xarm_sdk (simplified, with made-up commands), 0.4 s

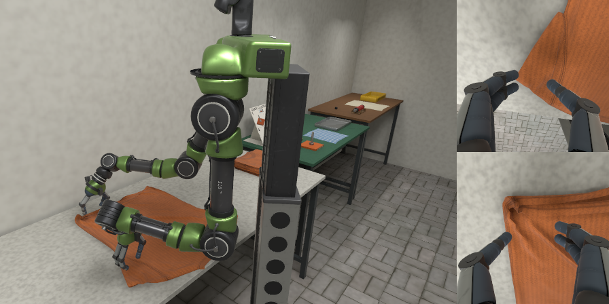R 661 -239 872, 21 -11 -97, -58 -81 -3, 69, tips 0 -44 145, 12 43 147, -12 43 147. L 384 106 885, 4 -3 -100, -51 -86 0, 45, tips 0 32 145, 12 -31 146, -12 -31 147. Base. Camera 36 1041 1670, 2 -93 -36, -100 -4 3
right.set_servo_cartesian([660.9, -238.8, 872.1, -178.0, -13.9, -36.2])
right.set_gripper_position(468)
right.move_thumb(0.0, -43.6, 145.5)
right.move_index(11.5, 43.0, 146.5)
right.move_middle(-11.5, 42.9, 146.6)
left.set_servo_cartesian([383.8, 106.1, 884.9, 179.9, -3.1, -30.7])
left.set_gripper_position(305)
left.move_thumb(0.0, 31.5, 145.4)
left.move_index(11.5, -30.9, 146.4)
left.move_middle(-11.5, -30.6, 146.6)
base.move(0.0, 0.0, 0.0)

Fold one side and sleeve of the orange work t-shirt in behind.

right.set_servo_cartesian([660.9, -238.9, 872.1, -178.0, -13.9, -36.2])
right.set_gripper_position(472)
right.move_thumb(0.0, -43.9, 145.5)
right.move_index(11.5, 43.4, 146.5)
right.move_middle(-11.5, 43.3, 146.6)
left.set_servo_cartesian([388.0, 117.2, 848.8, 179.8, -0.8, -34.1])
left.set_gripper_position(262)
left.move_thumb(0.0, 26.8, 144.4)
left.move_index(11.5, -27.0, 145.4)
left.move_middle(-11.5, -27.1, 145.6)
